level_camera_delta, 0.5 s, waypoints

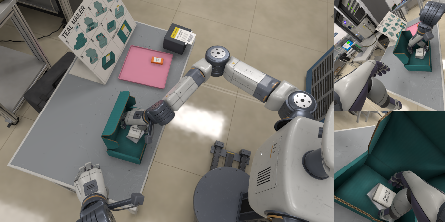R -67 954 384, 0 100 0, -96 0 27, 77, tips 15 1 124, 21 92 125, 4 93 125, -12 93 121, -27 94 108. L -147 770 126, -5 99 10, 40 11 -91, 86, tips 15 4 124, 21 -98 125, 4 -97 125, -12 -98 121, -28 -98 106. Base. Camera 994, 6 89 44, 100 -7 0

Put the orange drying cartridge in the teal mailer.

R540450500501501500501t500499500i500500500m500500500r500500500l500501501 L500500500500501500499t500500500i500500500m500500500r500499500l500501500 B500500500
